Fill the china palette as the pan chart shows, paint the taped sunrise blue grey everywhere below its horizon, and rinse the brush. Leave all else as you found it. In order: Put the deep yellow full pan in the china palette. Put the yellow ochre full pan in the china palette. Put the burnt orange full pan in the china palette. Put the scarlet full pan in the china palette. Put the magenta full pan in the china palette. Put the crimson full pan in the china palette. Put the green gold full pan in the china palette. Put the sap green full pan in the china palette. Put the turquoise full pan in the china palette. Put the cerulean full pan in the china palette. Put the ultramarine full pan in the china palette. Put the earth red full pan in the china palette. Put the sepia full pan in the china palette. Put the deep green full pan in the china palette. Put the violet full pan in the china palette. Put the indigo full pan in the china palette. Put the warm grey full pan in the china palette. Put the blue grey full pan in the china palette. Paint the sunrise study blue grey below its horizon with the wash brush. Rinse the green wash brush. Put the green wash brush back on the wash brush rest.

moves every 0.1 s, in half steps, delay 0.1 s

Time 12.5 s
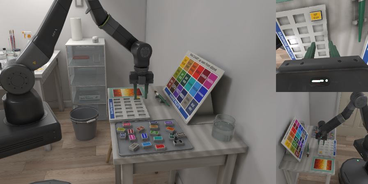C522 R506609487500600501600500509039e443483479

R527498391498506500500
R527498391498508500500
R527498391500508500500
R525500390500506500500
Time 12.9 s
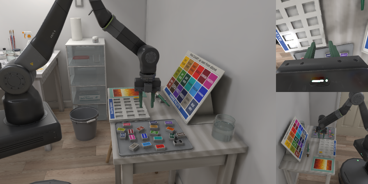C522 R512609464500600500600500504039e448484467

R525502392498506498500
R523506402498506498500
R515516431
R507524465500502500500
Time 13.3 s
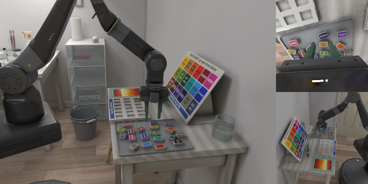C522 R517611444500600500600500500039e453487457

R501518490
hold
hold
hold
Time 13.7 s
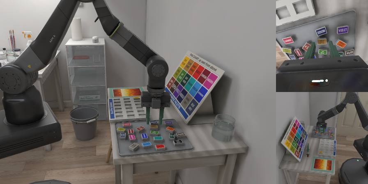C522 R518614442500600500600500500039e455488456

R498498500
hold
R498500500
R498504502
R498512502
R496520501
R496520499
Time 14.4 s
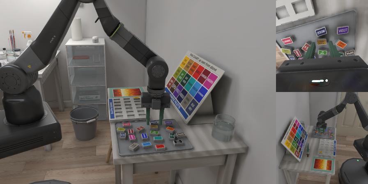C522 R518616443500600500600500500039e456490457

R496516499
R498508502
R498502502
hold
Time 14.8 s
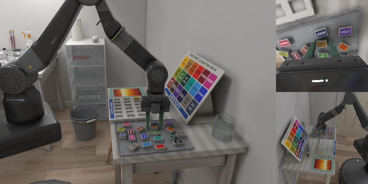C522 R518619443500600500600500500039e457491457

R498498500498500500487
hold
R498498502500500500500
hold
